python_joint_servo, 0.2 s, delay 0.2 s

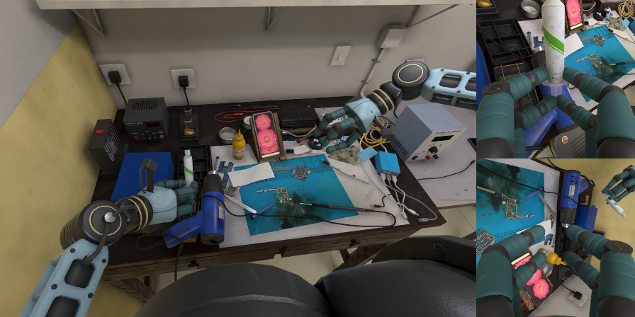R joints 63 39 -82 79 124 -60 -80, 484 -51 225, -16 76 -63, -8 62 78, 22, tips 18 -19 131, 19 19 131, -19 19 131, -19 -19 131. L joints -39 43 17 116 -92 43 -126, 400 300 180, 59 -53 -60, -46 -84 29, 12, tips 18 14 130, 19 -14 130, -19 -4 127, -19 6 128. Torso joints 816. Camera 106 239 653, 62 -11 -77, -14 -99 3
right.servo_j([1.097, 0.686, -1.435, 1.370, 2.165, -1.044, -1.398])
right.gripper.move(0.022)
right.move_thumb(0.018, -0.019, 0.131)
right.move_index(0.019, 0.019, 0.131)
right.move_middle(-0.019, 0.019, 0.131)
right.move_ring(-0.019, -0.019, 0.131)
left.servo_j([-0.682, 0.758, 0.304, 2.032, -1.610, 0.749, -2.207])
left.gripper.move(0.012)
left.move_thumb(0.018, 0.014, 0.130)
left.move_index(0.019, -0.014, 0.130)
left.move_middle(-0.019, -0.004, 0.127)
left.move_ring(-0.019, 0.006, 0.128)
torso.move(0.816)

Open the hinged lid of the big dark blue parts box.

right.servo_j([1.097, 0.684, -1.435, 1.368, 2.165, -1.045, -1.397])
left.servo_j([-0.660, 0.600, 0.498, 1.770, -1.241, 0.865, -2.466])
left.gripper.move(0.000)
left.move_thumb(0.019, -0.005, 0.121)
left.move_index(0.020, 0.014, 0.113)
left.move_middle(-0.018, 0.012, 0.116)
left.move_ring(-0.018, -0.002, 0.125)
